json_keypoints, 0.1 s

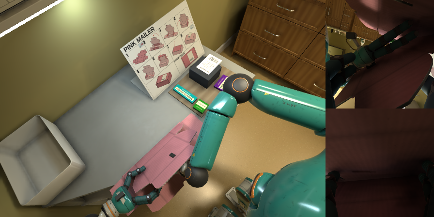R 465 137 19, 64 4 -76, -1 100 4, 126, tips 0 -76 145, 12 76 145, -12 74 147. L 430 246 97, -4 -97 -23, 97 2 -25, 78, tips 0 48 145, 12 -47 146, -12 -47 146. Base. Camera 291 210 792, 40 -25 -88, -68 -73 -10
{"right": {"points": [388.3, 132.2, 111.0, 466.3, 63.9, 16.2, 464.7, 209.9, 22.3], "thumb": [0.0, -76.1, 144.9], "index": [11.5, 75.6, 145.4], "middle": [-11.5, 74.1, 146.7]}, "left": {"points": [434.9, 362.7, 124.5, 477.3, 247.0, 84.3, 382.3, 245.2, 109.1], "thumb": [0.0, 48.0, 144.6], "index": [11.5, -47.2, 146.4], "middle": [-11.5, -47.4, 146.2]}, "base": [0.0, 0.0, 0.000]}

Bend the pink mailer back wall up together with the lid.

{"right": {"points": [389.7, 130.9, 101.3, 467.1, 66.9, 5.6, 463.9, 205.9, 11.3], "thumb": [0.0, -66.3, 148.9], "index": [11.5, 68.1, 148.0], "middle": [-11.5, 73.6, 146.1]}, "left": {"points": [441.6, 363.9, 125.4, 483.2, 247.9, 84.7, 388.7, 246.1, 113.4], "thumb": [0.0, 48.0, 144.7], "index": [11.5, -47.6, 146.1], "middle": [-11.5, -47.8, 146.1]}, "base": [0.1, -0.1, 0.000]}
